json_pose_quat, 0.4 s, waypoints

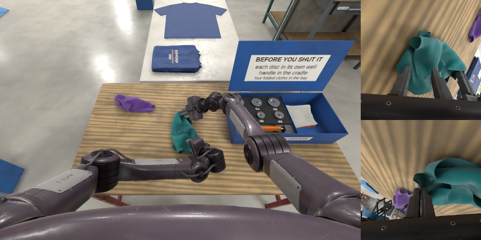R 634 -7 54, 22 67 -71, -92 -11 -39, 2. L 453 -47 47, 60 35 -72, 62 36 70, 36. Base. Head 0 56. Camera 128 -1 748, 55 0 -83, 0 -100 0
{"right": {"position": [0.634, -0.007, 0.054], "rotation": [0.360, -0.733, 0.562, 0.128], "gripper": 0.002}, "left": {"position": [0.453, -0.047, 0.047], "rotation": [0.188, 0.462, 0.803, 0.325], "gripper": 0.036}, "base": [0.000, 0.000, 0.000], "head": [-0.001, 0.979]}

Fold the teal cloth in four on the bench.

{"right": {"rotation": [0.355, -0.736, 0.563, 0.123], "gripper": 0.003}, "left": {"position": [0.467, -0.044, 0.048], "rotation": [0.126, 0.478, 0.840, 0.222]}, "base": [0.000, 0.001, 0.000]}
